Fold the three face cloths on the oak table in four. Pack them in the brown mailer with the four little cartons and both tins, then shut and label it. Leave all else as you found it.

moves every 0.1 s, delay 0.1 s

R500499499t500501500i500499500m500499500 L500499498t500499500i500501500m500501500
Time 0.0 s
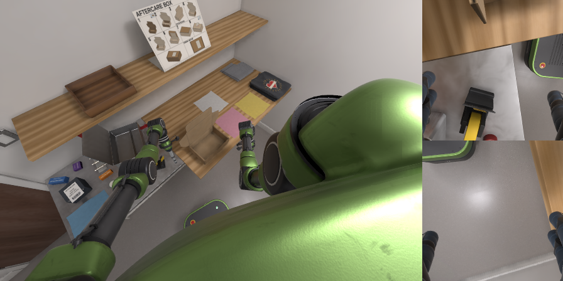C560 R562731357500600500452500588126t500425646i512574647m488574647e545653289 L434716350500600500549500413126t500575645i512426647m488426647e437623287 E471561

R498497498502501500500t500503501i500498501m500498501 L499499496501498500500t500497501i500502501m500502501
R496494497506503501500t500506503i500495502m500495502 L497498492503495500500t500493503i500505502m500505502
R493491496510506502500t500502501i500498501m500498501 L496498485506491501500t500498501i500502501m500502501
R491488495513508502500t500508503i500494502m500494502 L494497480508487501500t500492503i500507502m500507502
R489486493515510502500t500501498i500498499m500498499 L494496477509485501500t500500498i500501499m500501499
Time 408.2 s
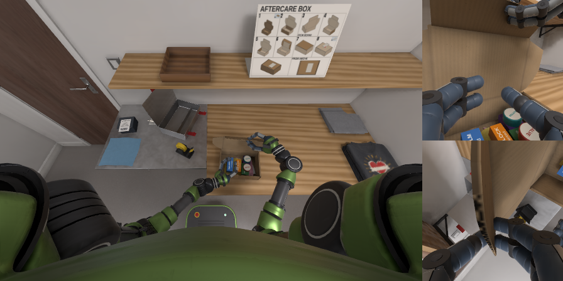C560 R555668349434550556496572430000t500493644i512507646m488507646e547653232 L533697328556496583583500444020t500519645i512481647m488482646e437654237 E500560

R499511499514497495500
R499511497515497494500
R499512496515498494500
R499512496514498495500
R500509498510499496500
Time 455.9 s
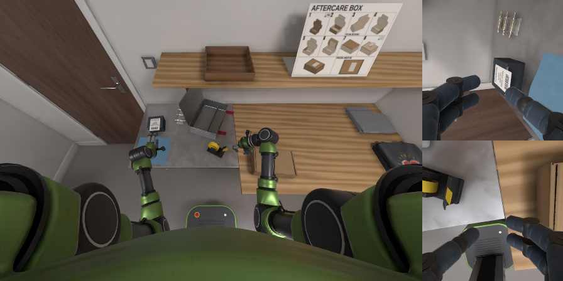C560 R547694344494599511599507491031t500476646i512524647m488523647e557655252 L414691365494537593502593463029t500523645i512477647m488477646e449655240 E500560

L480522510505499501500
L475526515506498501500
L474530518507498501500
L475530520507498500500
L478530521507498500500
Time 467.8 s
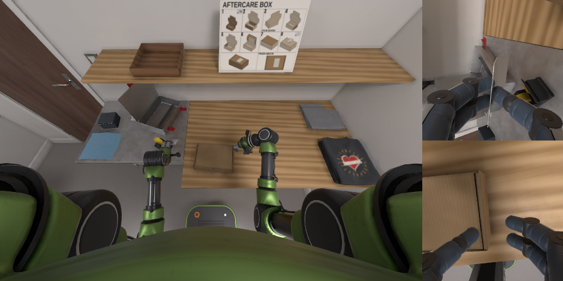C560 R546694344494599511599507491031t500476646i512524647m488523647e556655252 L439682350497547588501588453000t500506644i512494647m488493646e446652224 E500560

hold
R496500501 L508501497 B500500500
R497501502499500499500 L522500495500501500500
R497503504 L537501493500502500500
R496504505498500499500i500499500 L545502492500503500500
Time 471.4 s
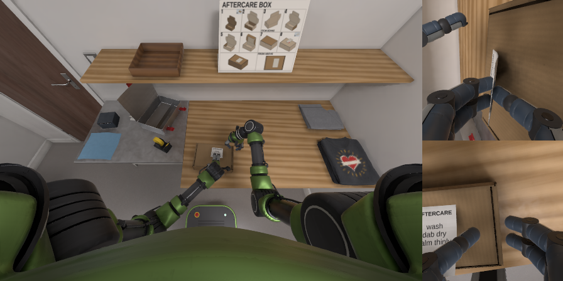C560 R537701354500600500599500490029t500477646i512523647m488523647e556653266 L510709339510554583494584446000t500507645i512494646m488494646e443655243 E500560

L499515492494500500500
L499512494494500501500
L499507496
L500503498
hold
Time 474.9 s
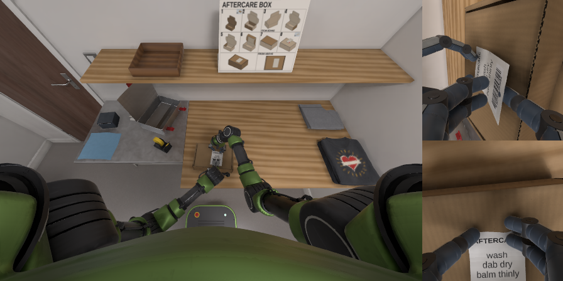C560 R512716357500600500599500490029t500476646i512522646m488523646e550651272 L509713328509559580494581441013t500516645i512487647m488487646e438654240 E500560

Ri500501501 L497505471506499499500
Rt500499501 L498509479507499499500
L499517486506499499500
Ri500502501 L500525490506500500500t500499500
Rt500499500m500500499 L500530493505500500500
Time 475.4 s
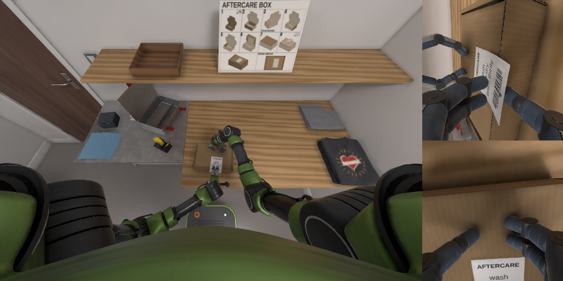C560 R512716358500600500599500490029t500476646i512522647m488523647e550651272 L508718320509551585495586449013t500517645i512486647m488486646e432654238 E500560

Rm500499499 L500530495505500500500t500499500
L500524499503500499500
L500519503
Rt500500499i500502500 L499516506t500501500i500505499
Rt500501500 Lt500498499i500509498m500508499
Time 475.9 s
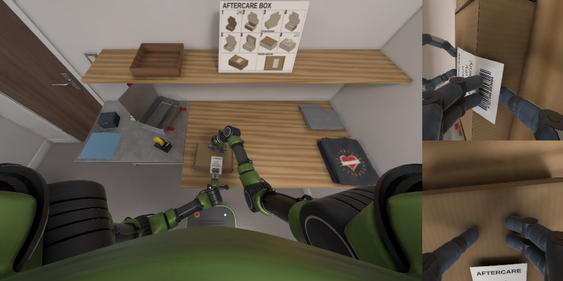C560 R512717358500600501599500490030t500475646i512522647m488522646e550651274 L509724321509544589497590456016t500512645i512479647m488480646e433654241 E500560

L499513505
hold
hold
L499506504
L499501502
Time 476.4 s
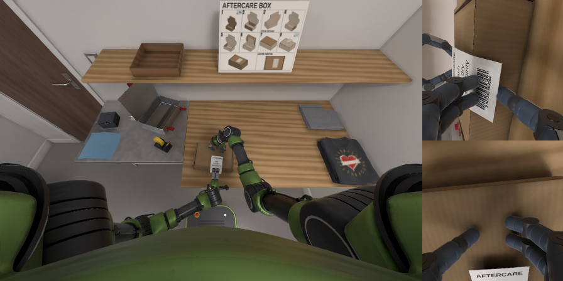C560 R512717358500600501599500490029t500476646i512523646m488522646e550651274 L509725321509543590497590457018t500512645i512477647m488477647e433654241 E500560

R502501502 L499496501
R501499501 L499491500
R501495501i500501501 L499486500
R500490499 L500483499
R500482499 L500483498t500497499i500504499m500503499
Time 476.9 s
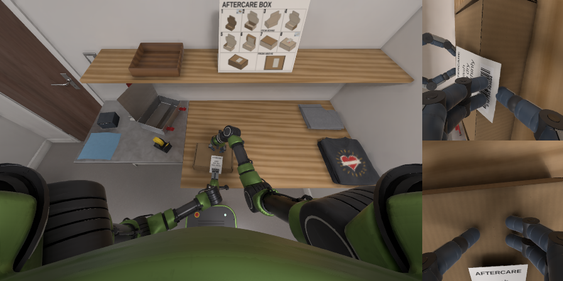C560 R512715357500600500599500490030t500476646i512524647m488522646e550651271 L508720319509547588496588453006t500511644i512488645m488487646e431653238 E500560

R500479498i500499500 L500485497t500505502i500498501m500499501
R500483498 L500490498t500506502
Lt500507502
Lt500505501
Lt500503501
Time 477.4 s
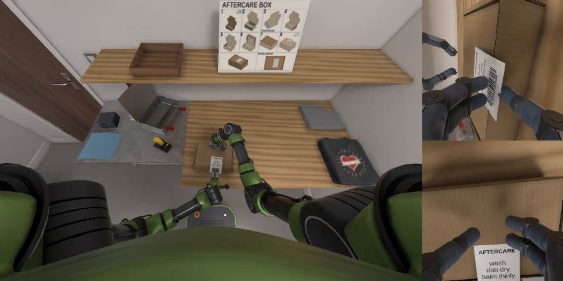C560 R512710357500600500599500490029t500476646i512523647m488522646e550651271 L508717319509547588496588453012t500516646i512487646m488487647e430653238 E500560

hold
hold
Lt500499500
Lt500506499i500493500m500492500
Lt500515499i500486500m500485500
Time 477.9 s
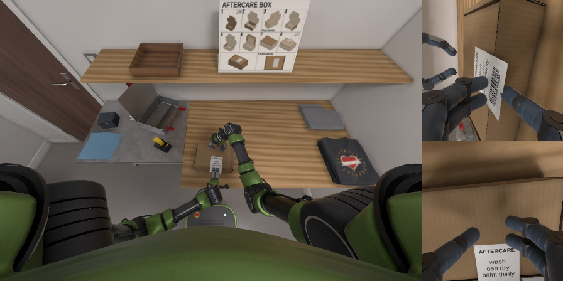C560 R512710357500600500599500490029t500476646i512523647m488522646e550651271 L508717319509547588496588453016t500519646i512485646m488485647e430653238 E500560

Lt500516499
Lt500514499m500491500
Lt500508499
Lt500504499
Lt500501499
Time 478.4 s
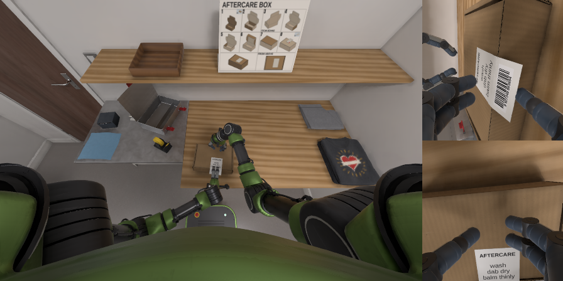C560 R512710357500600500599500490029t500476646i512523647m488522646e550651271 L508717319509547588496588453045t500535645i512473646m488472647e430653238 E500560

Lt500499500
Lt500498500
Lt500498501
L500499499t500497501
Lt500497501
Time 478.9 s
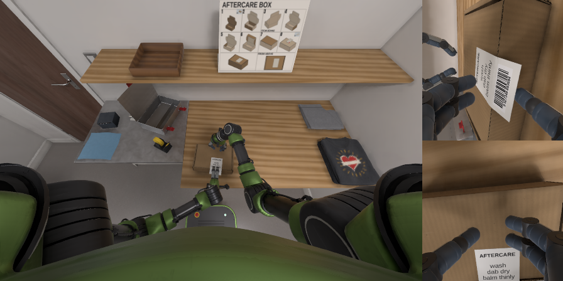C560 R512710357500600500599500490029t500476646i512523647m488522646e550651271 L508717318509547588496588453044t500533645i512472646m488472647e430653238 E500560

Lt500497501
Lt500497500
hold
Lt500498500
hold
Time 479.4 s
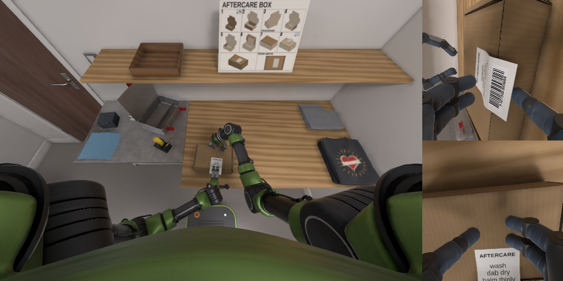C560 R512710357500600500599500490029t500476646i512523647m488522646e550651271 L508717318509547588496588453040t500529646i512472646m488472647e430653238 E500560

hold
hold
R500506500 L500499498
R499513500 L500499497500501500500t500497500i500503500m500503500
R499517500 L500498497t500496499i500502500
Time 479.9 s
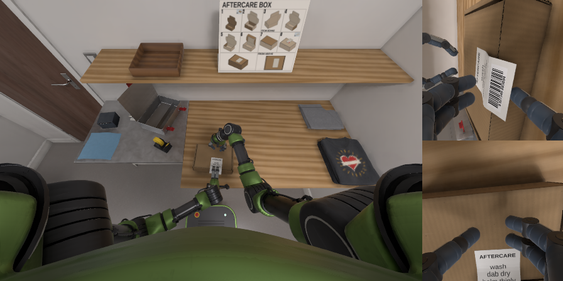C560 R512711357500600500599500490029t500476646i512523647m488522646e550651271 L508716318509547588496588453039t500528646i512472646m488472647e430653238 E500560

R499516499 L500496497t500493498i500505499m500505499
R500512499 L500493498t500491497i500506498m500507498
R500508499 L500490498t500495499i500504499m500504499
R500504499 L500486500t500496499i500503499m500504499
L500483502499500501500t500501500i500500501m500499500
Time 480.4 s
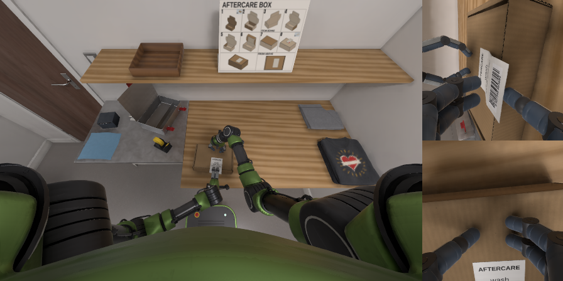C560 R512716357500600500599500490029t500476646i512523647m488522646e550651272 L508714318510547588496588453024t500519643i512479645m488479645e429653237 E500560

Ri500499500 L501480505498500501500t500498499i500501500m500501500
L501478507497500501500t500501500i500499500m500499500
L501477508496500500500t500498499i500501499m500501499
L501476511495500500500t500501500i500499500m500499500
L501476513494500500500t500498500i500501500m500501500
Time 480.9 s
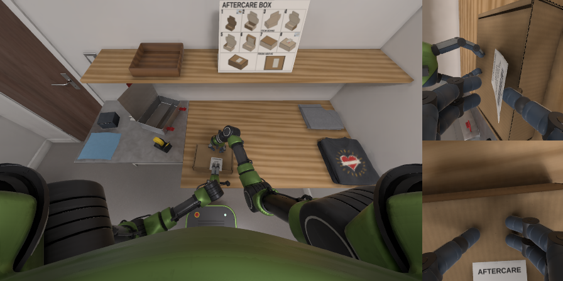C560 R512716358500600500599500490029t500476646i512523647m488522646e550651272 L508705321510551585495586449023t500519643i512479645m488479645e430653237 E500560

L501477514495500501500t500501501i500499501m500499501
Ri500498500 L501479512496500501500t500498500i500501500m500501500
L501482509497500501500t500501500i500499500m500499500
L501484507t500499499i500501499m500501499
L501484505499499500500t500498499i500502499m500502499
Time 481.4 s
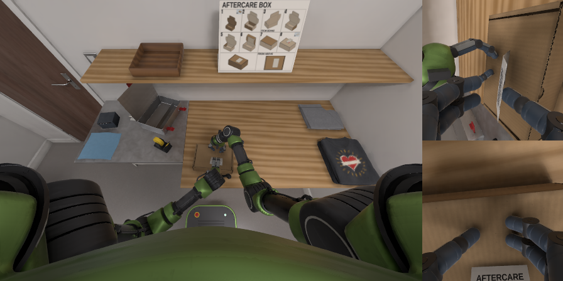C560 R511716358500600500599500490029t500476646i512523647m488522646e550651272 L508696326509557582494582443023t500519643i512479645m488479645e435654239 E500560

L501484505t500494498i500506499m500506499
L500484505t500495499
L500489503t500496500
Rt500500499i500497499 Lt500497500i500503500m500503500
Lt500497500i500503500m500503500
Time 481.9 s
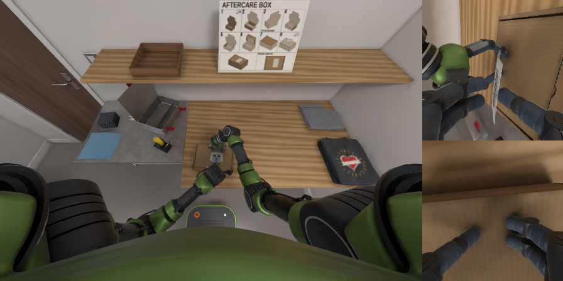C560 R511716358500600500599500490029t500477646i512523647m488522646e550651272 L509690328509558581494582443012t500513642i512484644m488485644e437654240 E500560

Lt500497499i500503500m500503500
Ri500498500 Lt500497500i500503500m500503500
Rt500501500i500499500m500499500 Lt500497500i500503500m500503500
Rt500504499i500497499m500496499 Lt500497500i500503500m500503500
Rt500506499i500496499 Lt500497500i500503500m500503500
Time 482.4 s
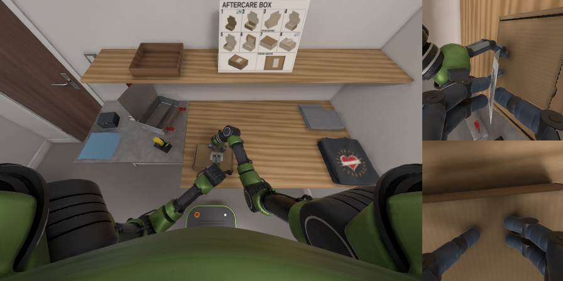C560 R512717357500600500599500490028t500477645i512522646m488522646e550651272 L509690328509557581494582443003t500509642i512488644m488489644e437654240 E500560

Rm500496499 Lt500497500i500503500m500503500
Rt500502500i500498500m500499500 Li500503500m500503500
Rt500499501i500501501m500501501 Lt500497499i500504499m500504499
R501497498t500498501m500502501 Lt500490495i500508497m500508497
R501492498t500497501i500502501m500502501 Lt500485492i500512495m500512495
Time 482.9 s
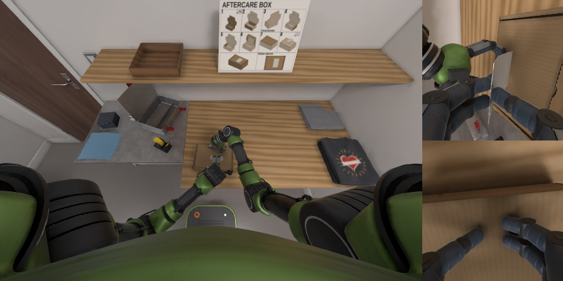C560 R512717357500600500599500490020t500481644i512519645m488519646e550651272 L509690328509557581494582443000t500506642i512491644m488492644e437654240 E500560

R511488497i500502501
R525485494t500496501i500503501m500503501 Lt500485492i500513494m500513494
R537484491500499500500
R543484490m500502500
R544484489 L501502502
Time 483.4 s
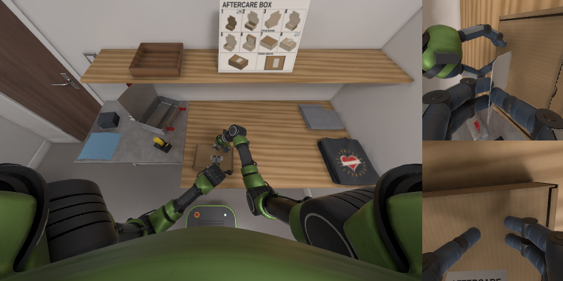C560 R522711355500600500600500491028t500477646i512522647m488522647e553652267 L509690328509557581494582443000t500504641i512492644m488493644e437654240 E500560

R543485489 L501506507m500513494
R533488491 L501511512500499500500
L502515516
L502517519500498500500
L502518520
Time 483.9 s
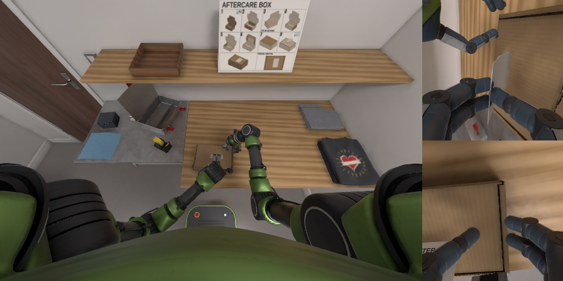C560 R534706352499600500600501491029t500476646i512522647m488522647e555653264 L509694333508557581495582443000t500504641i512492644m488493644e439655241 E500560

L502516517500498500500
L502512513
L501507508
hold
hold
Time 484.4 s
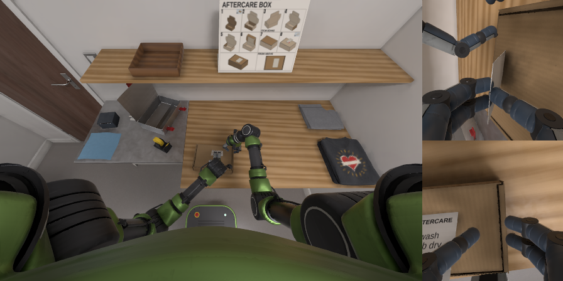C560 R534707352500600500600500491029t500476646i512522647m488522647e555653264 L510700339506558582496582443000t500504641i512492644m488493644e444655245 E500560

L499500499
hold
hold
L500500499
L500499499
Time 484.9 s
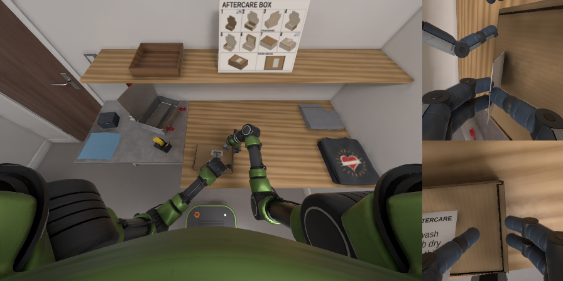C560 R534707352500600500600500491029t500476646i512522647m488522647e555653264 L510700339506558581496582443000t500504641i512492644m488493644e444655245 E500560

L500497500
L500495501
L500496503
L500499504
L500502503
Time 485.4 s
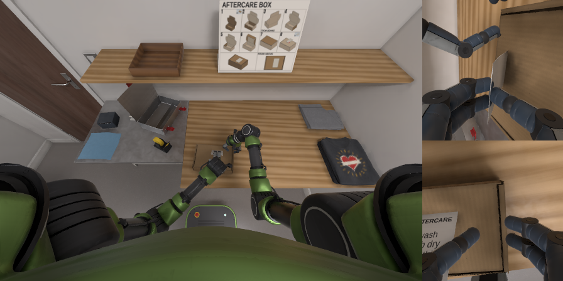C560 R534707352500600500600500491029t500476646i512522647m488522647e555653264 L510699340506558581496582443000t500504641i512492644m488493644e445655245 E500560

L500504501
hold
L500501499
hold
hold
L499504495
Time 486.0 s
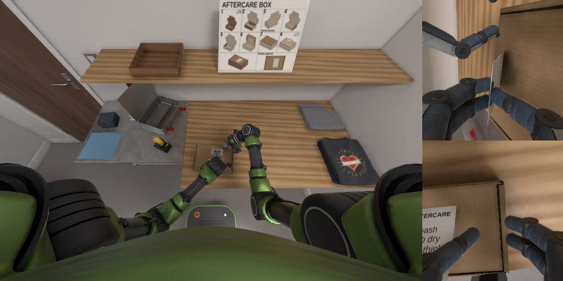C560 R534707352500600500600500491029t500476646i512522647m488522647e555653264 L510701341506558582496582443000t500504641i512492644m488493644e445655246 E500560

L498509491499501500500
L498514488497501500500
L498516488495501500500
R494500498 L499518489492500501500
R487502498 L499520491490500501500
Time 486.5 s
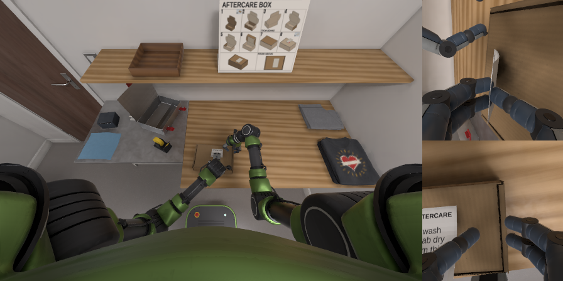C560 R534707352500600500600500491029t500476646i512522647m488522647e555653264 L510705338507560580495580440000t500504641i512492644m488493644e444655245 E500560

R473505497 L499519495489500501500
R461508497 L499517497489500501500
R452512497 L500512498491500501500
R452514498 L499508499494500500500
R461516499 L500504499497500500500
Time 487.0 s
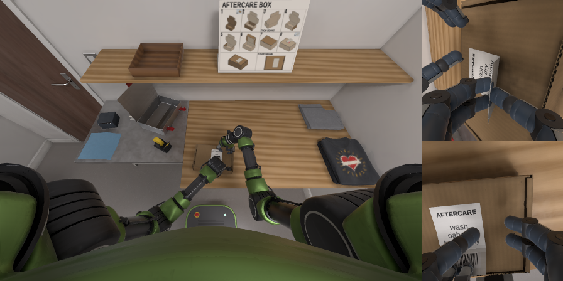C560 R520710351500600500600500491029t500476646i512522647m488522647e552653265 L510713335506572569494569428000t500504641i512492644m488493644e447655248 E500560

R474516500
R486515500 L499501499
R494512499
R499509499
R500508499
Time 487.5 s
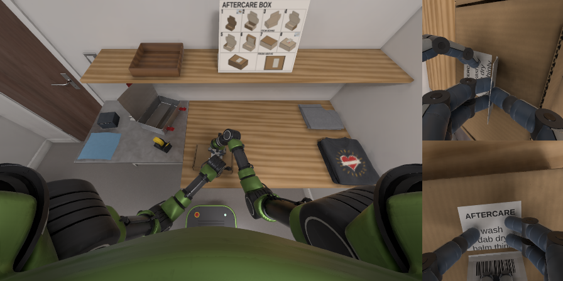C560 R511716351500600500600500491029t500476646i512522647m488522647e551652267 L510714335506573568494568427000t500504641i512492644m488493644e448655248 E500560

hold
hold
hold
L500499500t500490495i500510496m500510496
L500498501t500497499i500504499m500504499
Ri500499501 L500497502t500501500i500499500m500499500
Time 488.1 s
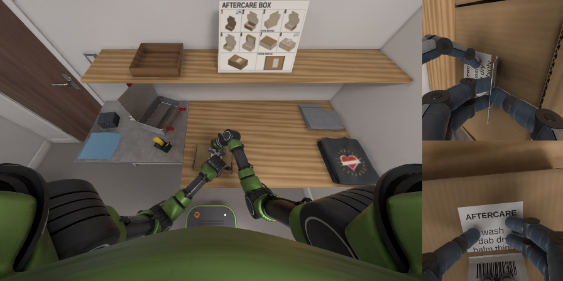C560 R511717352500600501600500491029t500477645i512523646m488523646e551652267 L510714336506573568494568427000t500505641i512492644m488493644e448655249 E500560

L500496502t500502500i500498500m500498500
L500495502t500503500i500497500m500497500
L500495502
Rt500499501 Lt500500499
L500497500
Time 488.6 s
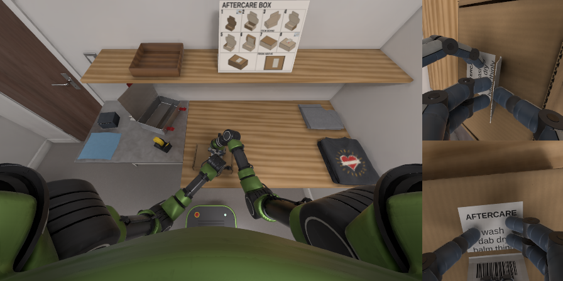C560 R511717352500600501600500491029t500477645i512523646m488523646e551652267 L510713337506573568494568427003t500510643i512490645m488490645e448655250 E500560

L499497498
L499496496t500497498
Rt500498501i500498501 L499495494
L499494493t500495497
Lt500493497
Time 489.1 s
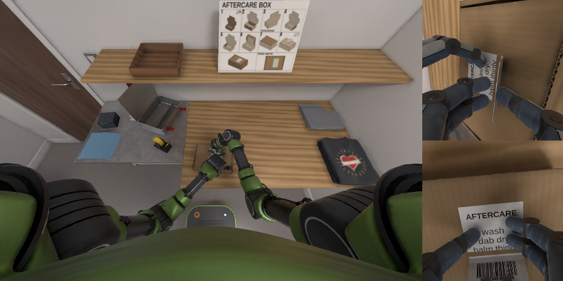C560 R511717352500600501600500491029t500477645i512523646m488523646e551653267 L510712336506573568494568427006t500513644i512489645m488489645e447655249 E500560

L499495495t500491496
Lt500490495
Rt500498501
Ri500498502 Lt500490494
Lt500490494
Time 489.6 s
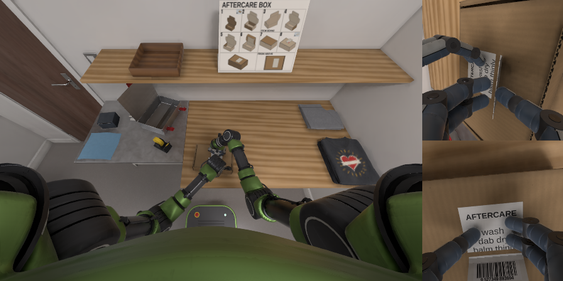C560 R511717352500600501600500491029t500477645i512523646m488522646e551653267 L509711335506573568494568427005t500511643i512489645m488489645e447655248 E500560

R501508499 L500496496t500490494
R500509499t500498501 L500495495t500490494
Ri500499501 L500493495
L500493495t500492496
Lt500507504i500498501m500498501
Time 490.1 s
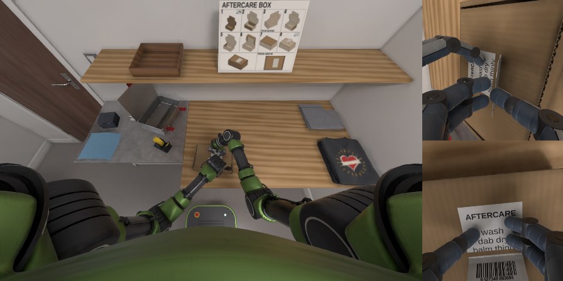C560 R511717352500600501600500491029t500476646i512522647m488522646e551653267 L509710334506573568494568427000t500503639i512489645m488489645e447655248 E500560

Ri500499501 Lt500513506i500496501m500496501
Lt500513506
Lt500509504i500497501m500497501
Li500498501m500498501
hold
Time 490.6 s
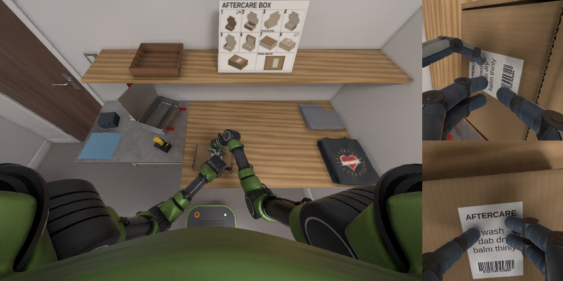C560 R511717352500600501600500491029t500477646i512522647m488522646e551652267 L509710334506573568494568427012t500514644i512486646m488486646e446655248 E500560

Rt500497500
L499500501
L499501502t500501500m500499500
Ri500500501
Rt500498501 Li500499500
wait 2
R500505499i500500501 L496493496t500502500i500498500m500498500
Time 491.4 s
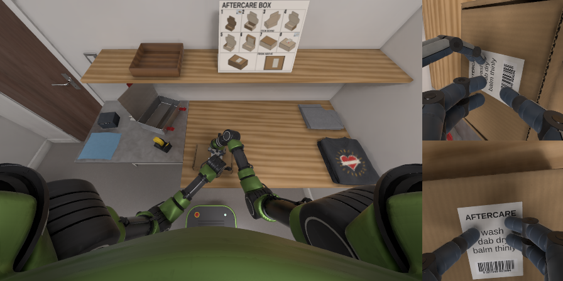C560 R511717352500600501600500491029t500476645i512522646m488523646e551653267 L509710334506573568494568427016t500517645i512484646m488484646e446655248 E500560

R500501499 L491485491t500504500i500496500m500496500
R500498500 L485478486
R500496502t500498501 L481475485t500504500i500496500m500496500
R500496508 L476476488t500504500i500496500m500496500
R501497512t500501500 L474478493501499500500t500504500i500495500m500496500
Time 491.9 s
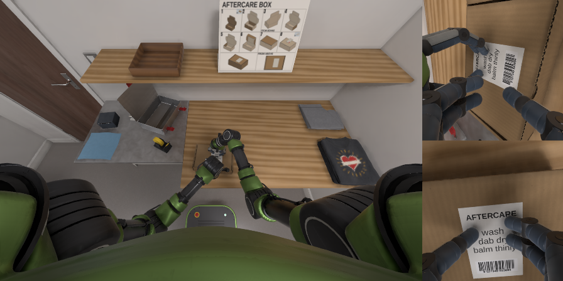C560 R511716352500600500600500491031t500475646i512522647m488523646e551652267 L505703330506573568494568427024t500521645i512480646m488480646e442655243 E500560

R501502511 L472480497502498500500t500505500i500495500m500495500
R501506506t500502499i500500499 L471481499i500496500m500496500
R501507501 L470482500502498500500t500505500i500495500m500495500
L468483500502498500500t500504500i500496500m500496500
R501502499 L467484501502498500500t500505500i500495500m500495500
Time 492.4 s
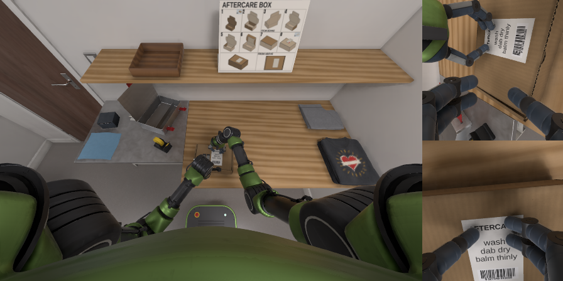C560 R511716356500600500600500491029t500476645i512522646m488523646e550651271 L493695328505572569496569428036t500527645i512474646m488474646e437654236 E500560

R500499497 L465485502502498501500i500496500m500496500
R500496488t500504499i500498500m500497499 L463486502502498501500t500505500i500495500m500495500
R499494477t500506499i500496500m500495499 L462487502502498501500i500496500m500496500
R497495467t500500501i500500501m500501500 L460487501502498500500t500505500i500495500m500495500
R497499464t500498501m500502501 L458488501502498500500m500496500
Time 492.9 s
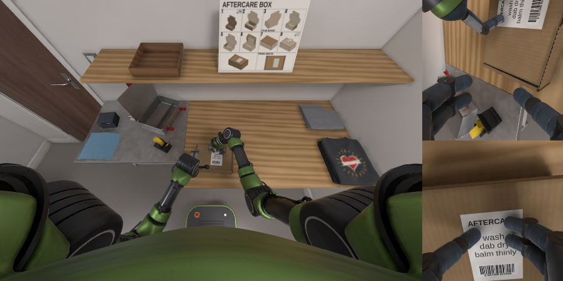C560 R511716352500600500600500491025t500479645i512521646m488520646e551652267 L477688329503570571497571430049t500534645i512468646m488468647e436652227 E500560

R498505473 L456490502502498500500t500505500i500494500m500494500
R499510486 L455492505503498501500i500496500m500496500
Rt500499500i500501500 L466495505t500506500i500494500m500494500
R500505500 L481498503t500504500
R501500500i500501500 L512502498499500500500
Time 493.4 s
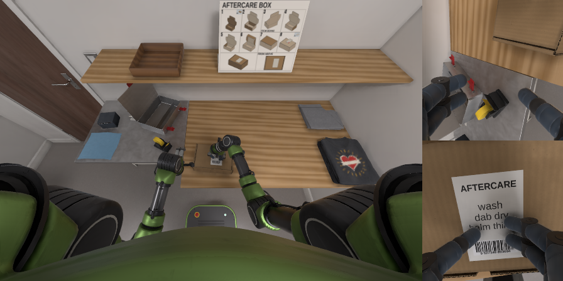C560 R510717344500600501600500491028t500477645i512522646m488522647e553654260 L459684332502568573499573432061t500540645i512461646m488461647e440651221 E500560

hold
L513501498
hold
hold
R500501499t500499501
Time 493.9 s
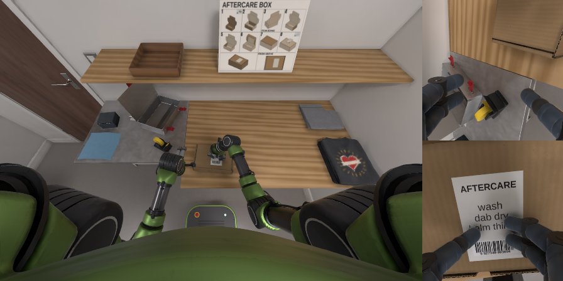C560 R511717343500600500600500491028t500477645i512522646m488522647e553654259 L462684331502569572499573431067t500542645i512458646m488459647e439651221 E500560

R500503499i500502501
R500504499
R500505499t500498500
hold
Rt500497500
hold
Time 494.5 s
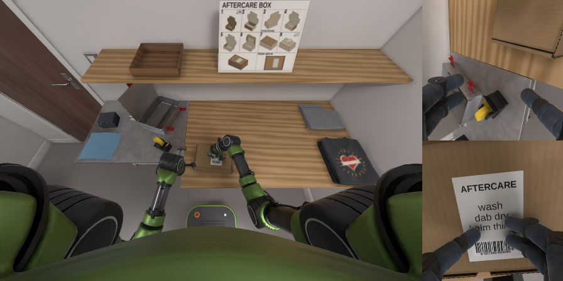C560 R510717344500600501600500491028t500477645i512522646m488522647e552654259 L462684331502569573499573431067t500542645i512458646m488459647e439651221 E500560

hold
R500502499
R500499498t500498501
R500496492t500498501m500501500
R499494485i500502501
R499495479t500501500i500501500
R499498478i500499500
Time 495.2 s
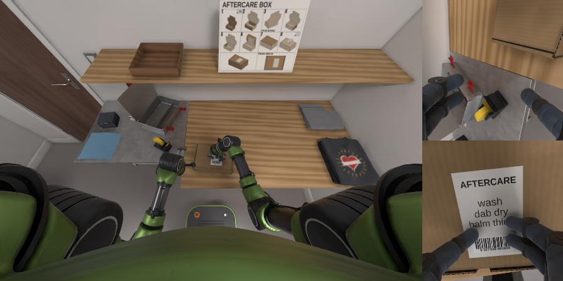C560 R510716340500600500600500491032t500475646i512524647m488523647e554654255 L462684331502569572499572431067t500542645i512458646m488459647e439651221 E500560

R499500484
hold
hold
hold
R500500499
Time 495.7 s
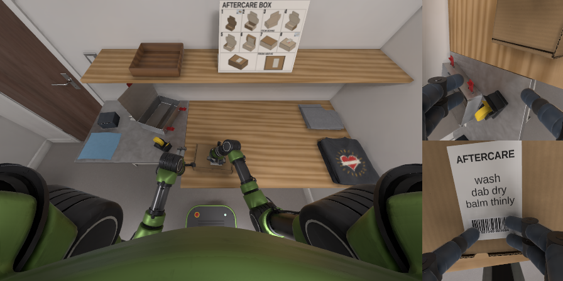C560 R510716336500600500600500491030t500476646i512523647m488523647e554655252 L462684331502569573499573431067t500542645i512458646m488459647e439651221 E500560

R500500498
R500503498m500499500
R500506498
R500507499
R500506500
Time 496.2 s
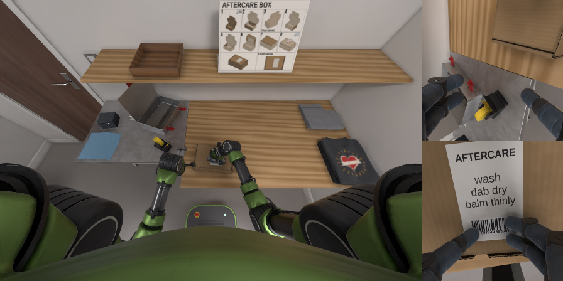C560 R510717336500600500600500491030t500476646i512523647m488523647e554655252 L462684331502569573499573431067t500542645i512458646m488459647e439651221 E500560

hold
Ri500499500
Rt500501500
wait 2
R501501499
R502495499t500498500i500500501m500502500
R504485500
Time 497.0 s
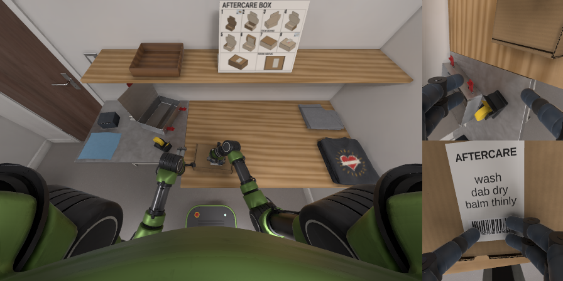C560 R510717336500600501600500491029t500476645i512523646m488522647e554655252 L462684331502569573499573431067t500542645i512458646m488459647e439651221 E500560

R508474500t500495500i500504500m500505500
R514466499501500500500
R520463497503499500500i500504499m500504500
R526464497504498501500t500496500i500505500m500504500
R530467497506498502500m500504500
